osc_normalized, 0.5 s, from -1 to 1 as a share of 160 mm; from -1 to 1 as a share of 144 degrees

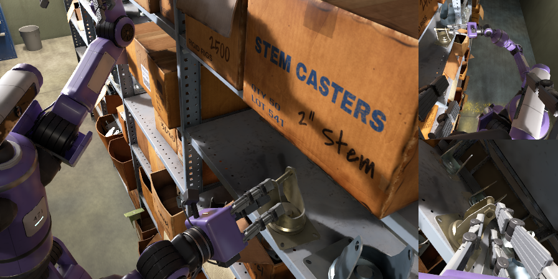R 673 20 100, 53 84 -3, 65 -39 65, 16. L 195 191 379, 51 -60 -61, -52 -78 34, 128. Camera 723 -506 643, -24 76 -60, 95 30 0

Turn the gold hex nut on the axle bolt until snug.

[-0.041, 0.024, -0.015, 0.127, 0.246, -0.001, 0.80, 0.000, 0.000, 0.000, 0.000, 0.000, 0.000, -1.00]
